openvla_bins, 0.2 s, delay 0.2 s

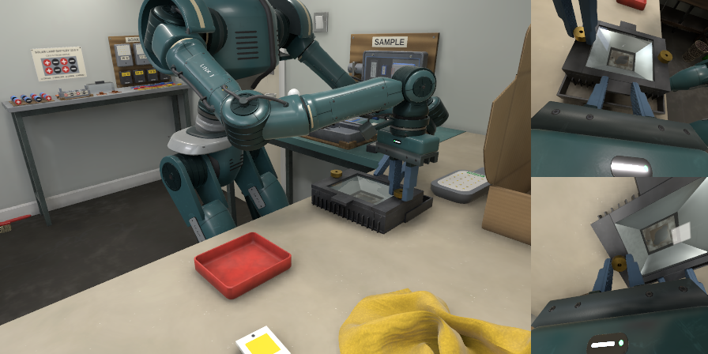R 269 29 737, 3 93 37, -47 -31 83, 24. L 281 -2 850, -60 75 -27, -65 -26 72, 39. Base. Camera 375, -3 -93 -37

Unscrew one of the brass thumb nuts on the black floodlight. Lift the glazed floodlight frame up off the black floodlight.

128 128 128 125 44 95 3 128 128 128 128 128 128 0 128 128 128
